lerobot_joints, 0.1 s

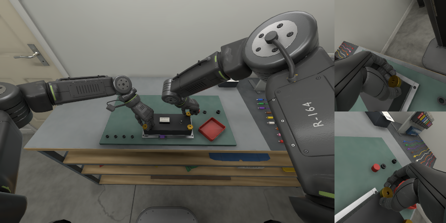R joints 114 2 -140 90 96 -75 147, 532 -102 90, 0 -1 -100, 36 -93 1, 21, tips 13 22 105, 20 55 106, 6 56 105, -9 34 55, -18 33 50. L joints 91 39 -107 94 127 -62 -79, 458 98 90, 0 1 -100, 48 88 1, 22, tips 13 -20 105, 20 -56 105, 5 -54 106, -9 -34 55, -18 -32 50. Torso joints 743. Base. Head 0 49. Camera 133 1 560, 66 0 -75, 0 -100 0
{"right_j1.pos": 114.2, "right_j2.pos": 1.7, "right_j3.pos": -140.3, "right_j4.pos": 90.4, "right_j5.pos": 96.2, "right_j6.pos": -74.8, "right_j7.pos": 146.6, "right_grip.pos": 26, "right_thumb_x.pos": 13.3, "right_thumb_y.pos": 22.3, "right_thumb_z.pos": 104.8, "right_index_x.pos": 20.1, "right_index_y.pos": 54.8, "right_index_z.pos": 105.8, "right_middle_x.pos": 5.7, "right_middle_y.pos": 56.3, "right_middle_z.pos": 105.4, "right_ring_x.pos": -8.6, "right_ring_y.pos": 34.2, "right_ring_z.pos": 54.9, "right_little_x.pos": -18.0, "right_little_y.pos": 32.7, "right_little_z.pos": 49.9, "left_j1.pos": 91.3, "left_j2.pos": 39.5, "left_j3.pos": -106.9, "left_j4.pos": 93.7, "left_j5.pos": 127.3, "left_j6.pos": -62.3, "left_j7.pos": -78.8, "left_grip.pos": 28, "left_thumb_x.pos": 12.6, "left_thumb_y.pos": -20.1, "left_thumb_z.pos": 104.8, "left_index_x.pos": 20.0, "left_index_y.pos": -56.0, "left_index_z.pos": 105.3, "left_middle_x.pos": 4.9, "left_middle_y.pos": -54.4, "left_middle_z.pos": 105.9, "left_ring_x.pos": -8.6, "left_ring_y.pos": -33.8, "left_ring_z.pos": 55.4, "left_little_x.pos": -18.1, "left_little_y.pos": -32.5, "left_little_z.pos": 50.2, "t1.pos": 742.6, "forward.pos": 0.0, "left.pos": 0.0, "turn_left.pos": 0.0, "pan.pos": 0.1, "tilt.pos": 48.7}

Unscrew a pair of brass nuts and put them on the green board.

{"right_j1.pos": 115.1, "right_j2.pos": 10.9, "right_j3.pos": -137.7, "right_j4.pos": 103.5, "right_j5.pos": 73.8, "right_j6.pos": -67.1, "right_j7.pos": 134.2, "right_grip.pos": 4, "right_thumb_x.pos": 14.1, "right_thumb_y.pos": 37.2, "right_thumb_z.pos": 99.9, "right_index_x.pos": 19.1, "right_index_y.pos": 46.0, "right_index_z.pos": 102.9, "right_middle_x.pos": 4.8, "right_middle_y.pos": 48.5, "right_middle_z.pos": 102.5, "right_ring_x.pos": -8.6, "right_ring_y.pos": 34.2, "right_ring_z.pos": 53.0, "right_little_x.pos": -17.5, "right_little_y.pos": 32.7, "right_little_z.pos": 48.0, "left_j1.pos": 98.1, "left_j2.pos": 46.1, "left_j3.pos": -116.0, "left_j4.pos": 107.1, "left_j5.pos": 115.5, "left_j6.pos": -39.0, "left_j7.pos": -43.9, "left_grip.pos": 5, "left_thumb_x.pos": 13.6, "left_thumb_y.pos": -35.5, "left_thumb_z.pos": 100.8, "left_index_x.pos": 19.1, "left_index_y.pos": -50.4, "left_index_z.pos": 103.9, "left_middle_x.pos": 4.9, "left_middle_y.pos": -48.5, "left_middle_z.pos": 102.9, "left_ring_x.pos": -8.6, "left_ring_y.pos": -33.8, "left_ring_z.pos": 53.4, "left_little_x.pos": -17.1, "left_little_y.pos": -32.5, "left_little_z.pos": 48.2, "t1.pos": 742.5, "forward.pos": 0.0, "left.pos": 0.1, "turn_left.pos": 0.0, "pan.pos": 0.0, "tilt.pos": 48.7}
